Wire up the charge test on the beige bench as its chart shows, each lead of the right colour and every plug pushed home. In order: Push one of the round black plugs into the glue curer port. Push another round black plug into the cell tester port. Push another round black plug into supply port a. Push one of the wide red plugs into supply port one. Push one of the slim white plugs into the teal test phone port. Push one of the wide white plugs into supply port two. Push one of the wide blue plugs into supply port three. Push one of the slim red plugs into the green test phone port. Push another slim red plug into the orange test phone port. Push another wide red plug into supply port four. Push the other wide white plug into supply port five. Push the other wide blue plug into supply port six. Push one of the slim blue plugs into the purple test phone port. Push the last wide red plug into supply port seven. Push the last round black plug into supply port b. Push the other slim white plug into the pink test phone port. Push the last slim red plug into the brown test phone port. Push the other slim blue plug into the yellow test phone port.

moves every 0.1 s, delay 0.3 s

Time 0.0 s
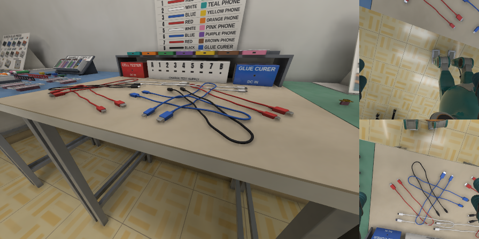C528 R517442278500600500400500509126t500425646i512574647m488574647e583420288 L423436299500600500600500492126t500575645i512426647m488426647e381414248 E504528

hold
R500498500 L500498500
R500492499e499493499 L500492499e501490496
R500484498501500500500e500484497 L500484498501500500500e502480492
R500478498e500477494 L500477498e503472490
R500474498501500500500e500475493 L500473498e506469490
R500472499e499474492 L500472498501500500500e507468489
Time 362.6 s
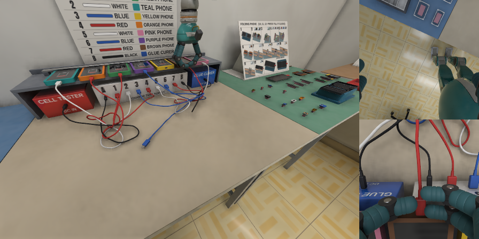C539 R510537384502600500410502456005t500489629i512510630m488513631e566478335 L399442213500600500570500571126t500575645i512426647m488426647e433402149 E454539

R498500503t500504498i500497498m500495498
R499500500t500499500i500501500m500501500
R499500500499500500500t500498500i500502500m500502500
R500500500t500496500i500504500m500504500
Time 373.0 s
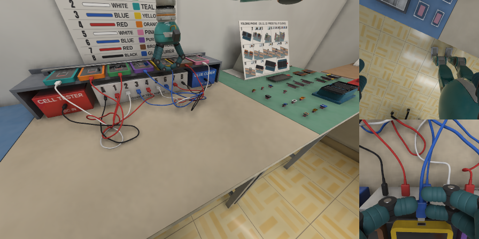C539 R492537370503600503411504455005t500490628i512510629m488514630e557480335 L399442213500600500570500571126t500575645i512426647m488426647e433402149 E454539

R499502503
R498501503
R498500504
R498500505
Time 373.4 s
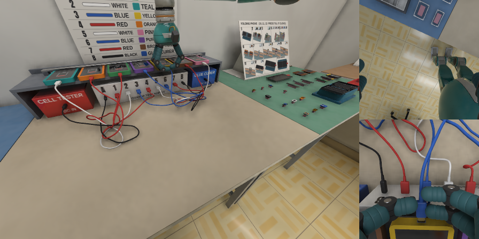C539 R491537372503600503411504455005t500490628i512510629m488514630e556481335 L399442213500600500570500571126t500575645i512426647m488426647e433402149 E454539

R497500506
R497500507
R497500507
R497500507
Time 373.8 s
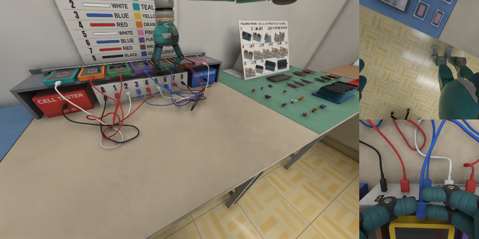C539 R491537373503600502411504454005t500490628i512510630m488514630e554481335 L399442213500600500570500571126t500575645i512426647m488426647e433402149 E454539

R497500507
hold
hold
R498500503t500514491i500489493m500485492
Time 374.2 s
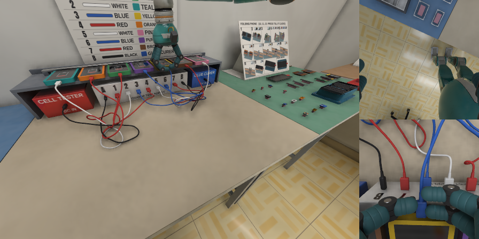C539 R490537374504600502411504454005t500490628i512510630m488514630e553481335 L399442213500600500570500571126t500575645i512426647m488426647e433402149 E454539

R500500501500500500500t500509494i500492495m500489494
R500500500499500500500t500500499i500500499m500497498
R500499500t500494502i500505501m500502500
R501493499t500493502i500506501m500503500e503494502
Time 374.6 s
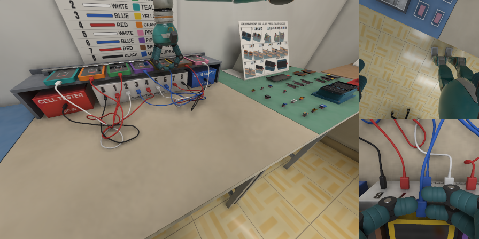C539 R490537374503600503411504455005t500490628i512510630m488514630e553481335 L399442213500600500570500571126t500575645i512426647m488426647e433402149 E454539

R503487496t500492502i500506501m500503500
R506484486t500488501i500512501m500511500
R509482478t500483502i500518502m500518502
R507477478t500482507i500524513m500524513
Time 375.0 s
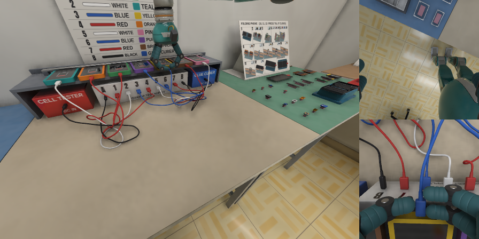C539 R491536374503600502411504454012t500486629i512514630m488515630e554479335 L399442213500600500570500571126t500575645i512426647m488426647e433402149 E454539

R501469482t500474515i500527515m500527515
R493458486499501501500t500472514i500526512m500526512
R489450489t500479508e491473502
R487444489i500509501m500509501e488459501
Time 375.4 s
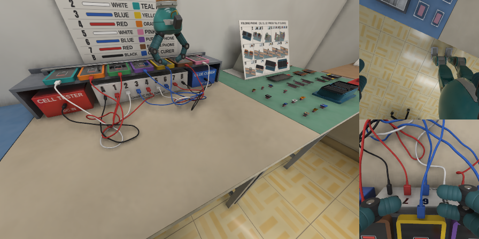C539 R493528366503600502411504455045t500469632i512531635m488531635e560476336 L399442213500600500570500571126t500575645i512426647m488426647e433402149 E454539

R487442489499501500500m500503500e487454499
R486441489e486453496
R486442489499501501500e485453493
R486441489499501501500e485454490
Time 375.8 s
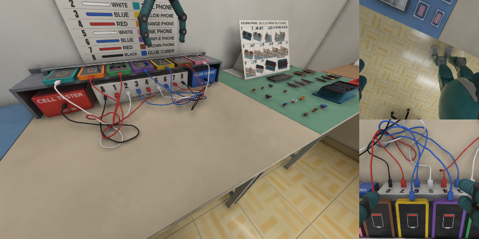C540 R489507360502600502411503455098t500441646i512556647m488557647e558464336 L399442213500600500570500571126t500575645i512426647m488426647e433402149 E454539

R487442489499501501500e483453486
R487445489e481456484
R487444489500501501500e481458481
R488454490e481465481
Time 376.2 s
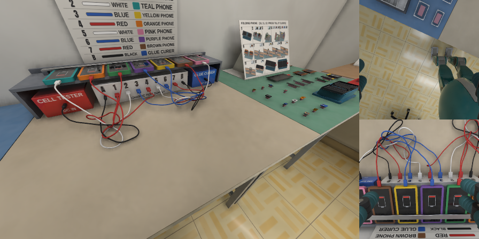C539 R483480356501600501410501457100t500441646i512558647m488558647e551443334 L399441213500600500570500571126t500575645i512426647m488426647e433402148 E454539

R490461492e484470481
R493473495499500500500e487479485
R496481497
R498491499
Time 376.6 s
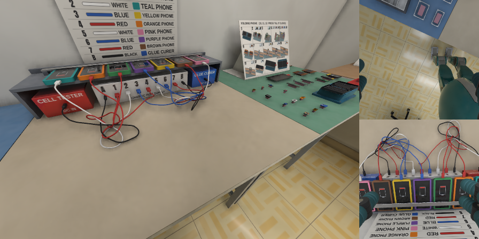C539 R478457351500600500409500458100t500441646i512558646m488558647e543426326 L399442213500600500570500571126t500575645i512426647m488426647e433402149 E454539

hold
hold
hold
R500500500
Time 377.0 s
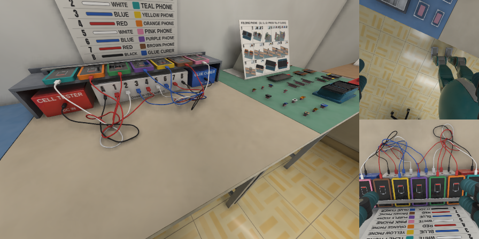C539 R475448350500600499409500458100t500441646i512558646m488558647e538419322 L399441213500600500570500571126t500575645i512426647m488426647e433402149 E454539

hold
R499500501
R498501502
R498501502
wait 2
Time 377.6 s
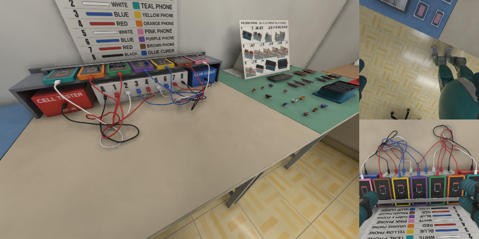C539 R475448350500600499409500458100t500441646i512558646m488558647e538419322 L399441213500600500570500571126t500575645i512426647m488426647e433402149 E454539

hold
hold
hold
hold
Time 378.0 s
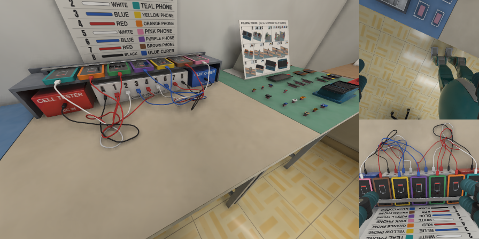C539 R475448350500600499409500458100t500441646i512558646m488558647e537419321 L399441213500600500570500571126t500575645i512426647m488426647e433402149 E454539

hold
hold
hold
hold
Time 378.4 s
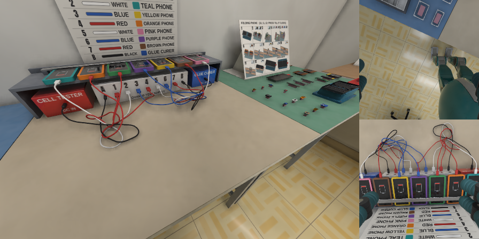C539 R475448350500600499409500458100t500441646i512558646m488558647e537419322 L399441213500600500570500571126t500575645i512426647m488426647e433402149 E454539

hold
hold
hold
hold
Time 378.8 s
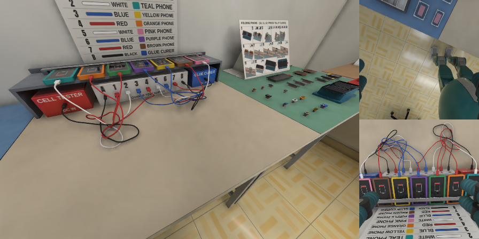C539 R475448350500600499409500458100t500441646i512558646m488558647e537419322 L399441213500600500570500571126t500575645i512426647m488426647e433402149 E454539

done
